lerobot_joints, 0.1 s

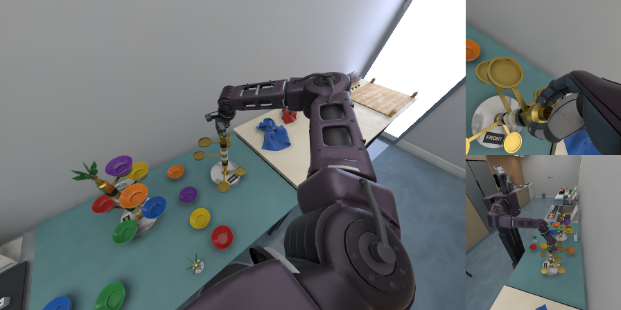R joints 102 57 -117 90 77 -56 52, 545 -301 309, -22 5 -97, 95 -20 -23, 26, tips 12 20 104, 20 58 105, 5 59 105, -8 34 48, -18 34 44. Torso joints 782. Base. Head -36 49. Camera 114 -49 760, 53 -38 -76, -58 -81 0
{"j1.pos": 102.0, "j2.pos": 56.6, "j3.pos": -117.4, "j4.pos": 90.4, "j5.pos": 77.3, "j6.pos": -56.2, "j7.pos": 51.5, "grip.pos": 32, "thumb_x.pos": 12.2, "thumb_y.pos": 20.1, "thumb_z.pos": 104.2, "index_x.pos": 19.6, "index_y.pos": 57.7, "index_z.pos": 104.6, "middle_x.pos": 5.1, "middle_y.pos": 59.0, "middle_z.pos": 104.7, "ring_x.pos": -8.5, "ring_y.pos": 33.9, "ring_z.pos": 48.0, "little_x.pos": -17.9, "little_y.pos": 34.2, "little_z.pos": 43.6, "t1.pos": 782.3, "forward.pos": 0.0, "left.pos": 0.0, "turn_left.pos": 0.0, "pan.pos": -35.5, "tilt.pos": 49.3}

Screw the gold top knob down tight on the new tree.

{"j1.pos": 102.7, "j2.pos": 53.0, "j3.pos": -119.0, "j4.pos": 90.7, "j5.pos": 72.6, "j6.pos": -65.9, "j7.pos": 82.4, "grip.pos": 13, "thumb_x.pos": 13.9, "thumb_y.pos": 31.6, "thumb_z.pos": 101.9, "index_x.pos": 18.9, "index_y.pos": 53.5, "index_z.pos": 103.6, "middle_x.pos": 5.0, "middle_y.pos": 53.5, "middle_z.pos": 103.3, "ring_x.pos": -8.7, "ring_y.pos": 34.1, "ring_z.pos": 47.9, "little_x.pos": -17.5, "little_y.pos": 34.2, "little_z.pos": 43.4, "t1.pos": 782.8, "forward.pos": -0.1, "left.pos": -0.2, "turn_left.pos": 0.0, "pan.pos": -35.4, "tilt.pos": 49.3}
